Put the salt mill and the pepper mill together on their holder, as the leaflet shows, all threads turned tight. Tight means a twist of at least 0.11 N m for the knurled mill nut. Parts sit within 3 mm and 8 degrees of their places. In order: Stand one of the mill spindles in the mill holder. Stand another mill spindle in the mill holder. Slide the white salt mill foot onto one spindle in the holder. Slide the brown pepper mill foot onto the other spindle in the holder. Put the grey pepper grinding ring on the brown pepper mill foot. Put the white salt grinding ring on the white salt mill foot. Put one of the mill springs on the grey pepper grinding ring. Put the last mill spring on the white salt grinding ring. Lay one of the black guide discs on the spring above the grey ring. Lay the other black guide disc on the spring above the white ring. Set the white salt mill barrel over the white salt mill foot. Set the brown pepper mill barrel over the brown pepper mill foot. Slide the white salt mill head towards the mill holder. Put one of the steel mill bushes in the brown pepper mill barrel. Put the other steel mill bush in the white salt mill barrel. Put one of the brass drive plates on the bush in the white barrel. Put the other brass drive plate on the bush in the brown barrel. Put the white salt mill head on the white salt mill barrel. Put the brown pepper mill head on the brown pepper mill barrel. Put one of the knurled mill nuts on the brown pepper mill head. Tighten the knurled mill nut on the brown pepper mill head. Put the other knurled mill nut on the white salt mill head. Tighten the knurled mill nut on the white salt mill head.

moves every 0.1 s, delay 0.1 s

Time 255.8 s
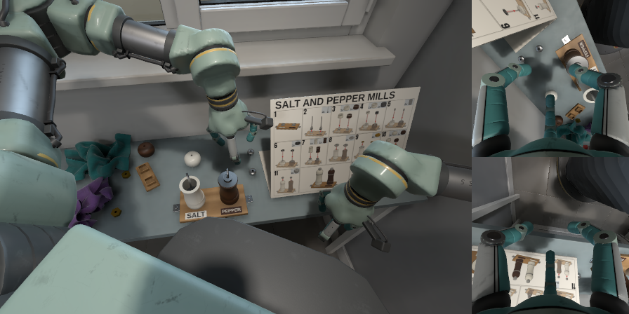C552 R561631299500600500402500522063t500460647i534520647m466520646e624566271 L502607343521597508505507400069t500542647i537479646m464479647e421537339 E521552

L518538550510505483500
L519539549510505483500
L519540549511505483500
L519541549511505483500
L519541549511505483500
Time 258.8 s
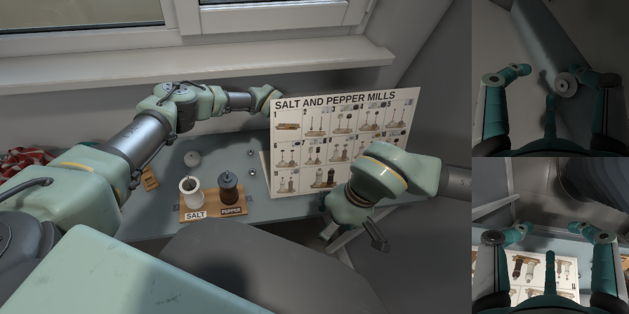C552 R561631299500600500402500522063t500460647i534520647m466520646e624566271 L562640393566570528501535407069t500542647i537479646m464479647e466576341 E521552

hold
hold
L498505500
L497511501501500500500
L497515501
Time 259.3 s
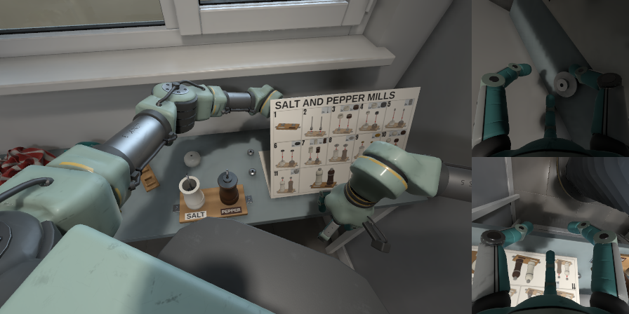C552 R561631299500600500402500522063t500460647i534520647m466520646e624566271 L562642394566570528501536407069t500542647i537479646m464479647e467577341 E521552

L498514500
L498509499
L499504498
hold
hold
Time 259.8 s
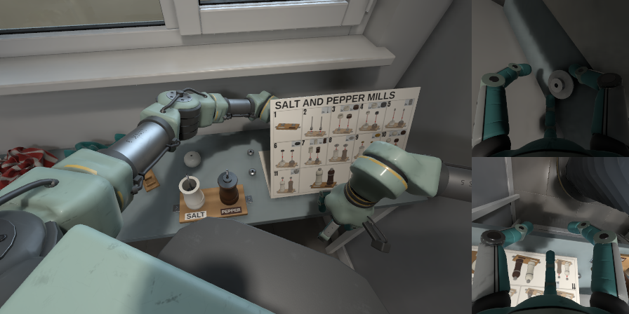C552 R561631299500600500402500522063t500460647i534520647m466520646e624566271 L561646394566570528501536407069t500542647i537479646m464479647e468580340 E521552

L499499497t500496500i497502500m504502500
Lt500489500i490506500m510506500
L499500497t500496499i496503499m505503499
L499499498500500500500t500493498i491505498m509505498
Lt500494498i493504498m508506497
Lt500492499i493504499m508506498
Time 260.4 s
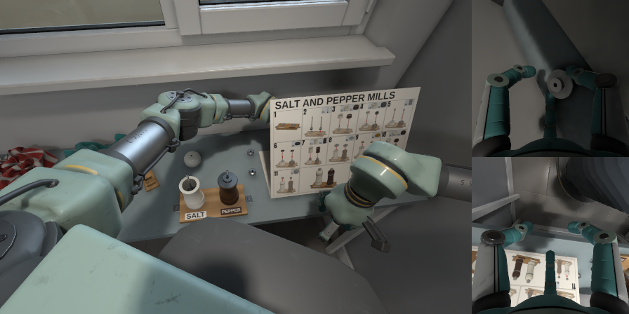C552 R561631299500600500402500522063t500460647i534520647m466520646e624566271 L561647394566570528501536407055t500536646i529483645m469481646e468580339 E521552

L499498498m507507498
hold
Lm506508498
hold
L497499497500499500500
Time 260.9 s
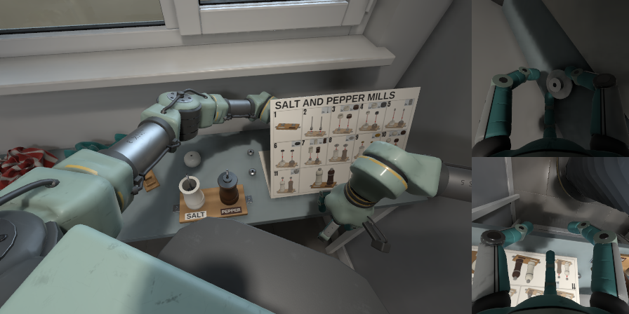C552 R561631299500600500402500522063t500460647i534520647m466520646e624566271 L561647394566570528501536407049t500535647i523487645m470480646e468581339 E521552

L494499496500497500500
L486498497500494500500
L478498499500492500500m506509498
L469498500500489500500
L463499499500487500500
